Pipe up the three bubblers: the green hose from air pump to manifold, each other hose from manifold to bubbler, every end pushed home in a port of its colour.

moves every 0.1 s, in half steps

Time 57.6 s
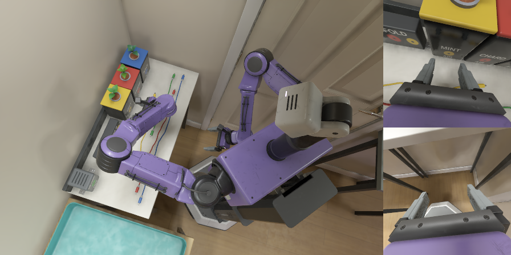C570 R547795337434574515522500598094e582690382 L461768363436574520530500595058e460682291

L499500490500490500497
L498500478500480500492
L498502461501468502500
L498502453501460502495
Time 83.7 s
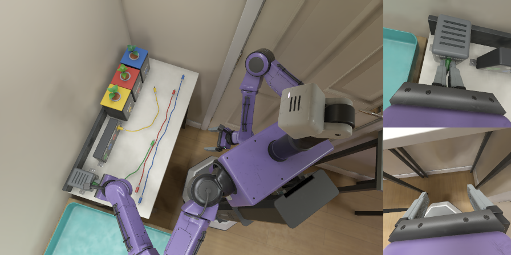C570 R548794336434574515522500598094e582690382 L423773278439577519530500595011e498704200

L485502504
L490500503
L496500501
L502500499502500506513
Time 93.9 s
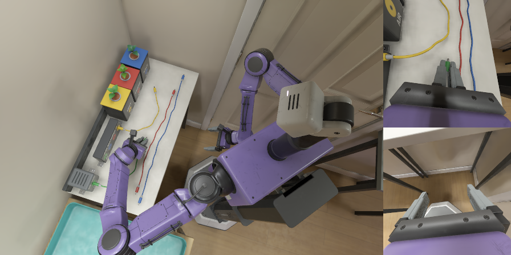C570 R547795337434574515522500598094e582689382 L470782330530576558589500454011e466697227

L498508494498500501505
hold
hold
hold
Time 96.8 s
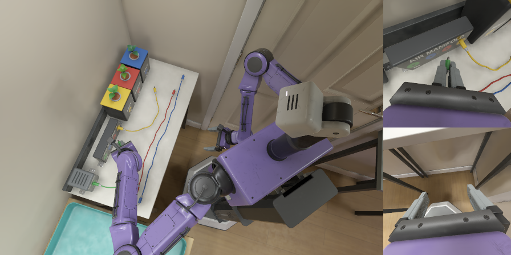C570 R547795336434574515522500598094e582689382 L444769320463577551581500559011e476697215

L500492459500454500500
L501494456500454500500e507498494
L501494456500454500500
L503494456498452501500
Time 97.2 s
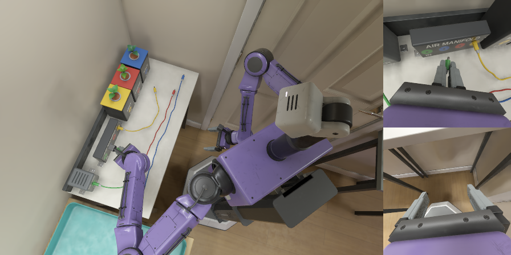C570 R547795336434574515522500598094e582689382 L444768313450577539561500579011e478697213

L503494458498452501500
L502496458498454501500
L495504464500460500500
L487514472500468500500
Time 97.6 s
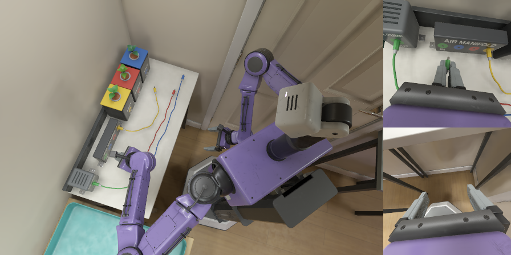C570 R547795337434574515522500598094e582689382 L444768306441577523537500593011e477697214

L478526487500480500500
L473532499
L478526504
hold
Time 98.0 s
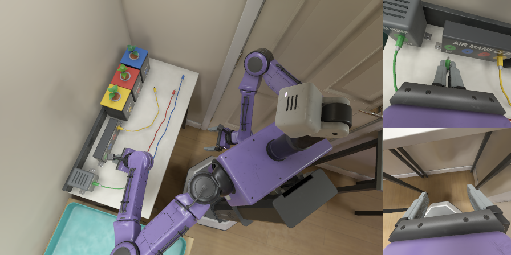C570 R547795337434574515522500598094e582689382 L440772304439577518528500596011e474698217

hold
hold
hold
hold
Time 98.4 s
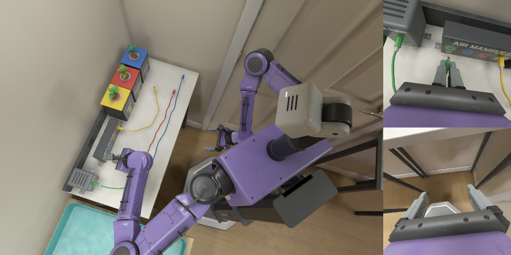C570 R547795336434574515522500598094e582689382 L440773304439577518528500596011e474698217

L489500505
L479498507499498498500
L476498510
L475498509
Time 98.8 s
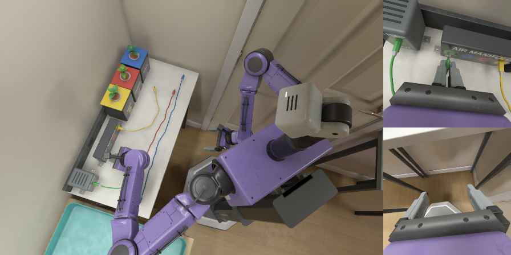C570 R547795336434574515522500598094e582689382 L437773306440578517528500596011e473698218

L479498507
L481498505
L483500505499500502500
L483500505
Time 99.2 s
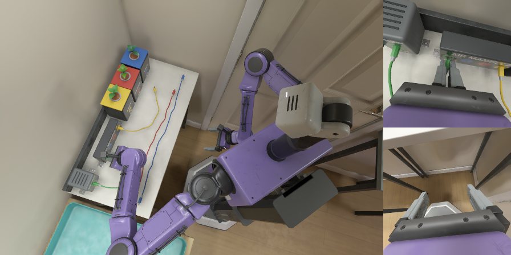C570 R548795336434574515522500598094e582689382 L434773306440578517528500596011e472698219

L479500507501500504500
L473500509
L471502510502500506500
L467502509
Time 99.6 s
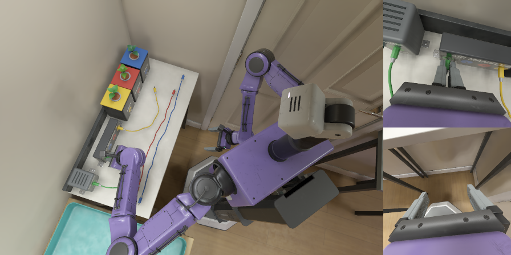C570 R548794336434574515522500598094e582689382 L433772307440578517528501596011e471698220

L467502509502500508500
L467502509
hold
hold
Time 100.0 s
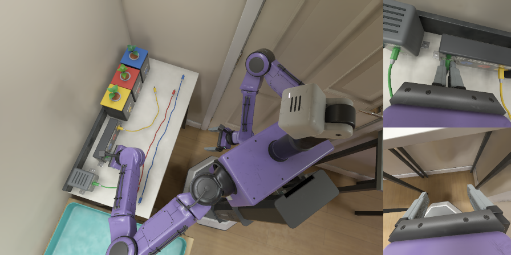C570 R548794336434574515522500598094e582689382 L433772307440578517528501596011e471698221

hold
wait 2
L473502507
L471502508
L471502508
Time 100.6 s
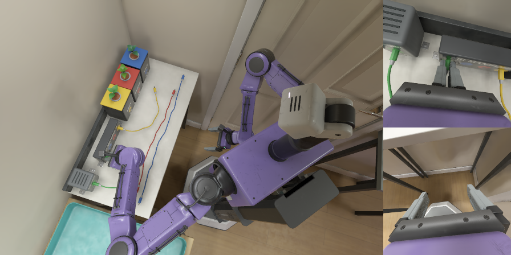C570 R548794336434574515522500598094e582689382 L432772307440578517528501596011e471698221

L469502508
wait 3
L471502508
hold
hold
L479502506
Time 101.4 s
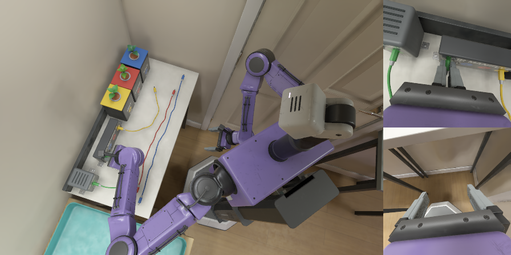C570 R548794336434574515522500598094e582689382 L432773307440578517528501596011e471698221

L486500504
L494500502
L500498500502500506513
L502498501
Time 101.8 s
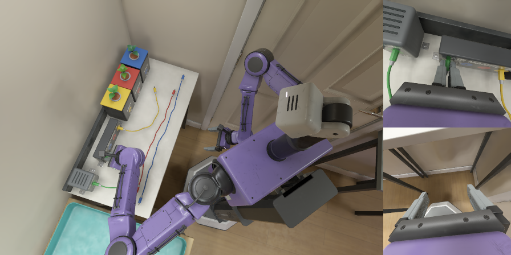C570 R547795337434574515522500598094e582689382 L432772307438577517528501596023e471698220

hold
hold
L502496499
L503486497
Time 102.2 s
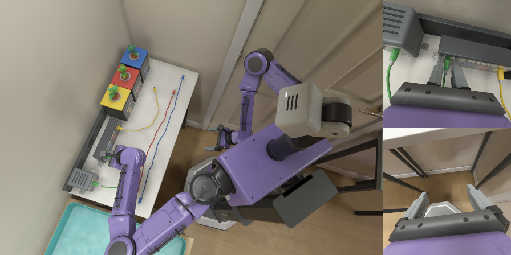C570 R547795337434574515522500598094e582689382 L432772307437576518528501596024e471698220

L507472496
L517458494
L525452493
L527458493
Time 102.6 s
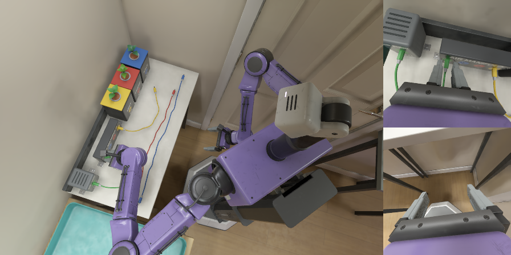C570 R547795336434574515522500598094e582689382 L435766306437576518528501596024e474698217

L523468494
L513482495
hold
hold
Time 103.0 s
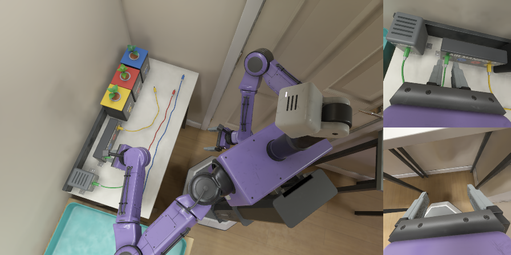C570 R547795336434574515522500598094e582689382 L438762305437576518528501596024e476698215

hold
L510502522500506500500
L520504546502514501500
L532508576502526501500
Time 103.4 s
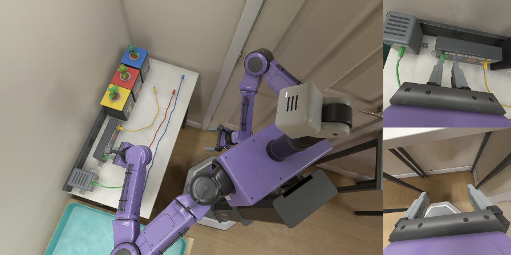C570 R547795336434574515522500598094e582689382 L440762310438576521533500595024e474698217

L542510597502532501500
L547510610501538502500
L551512617501540504500
L554512618503540503500
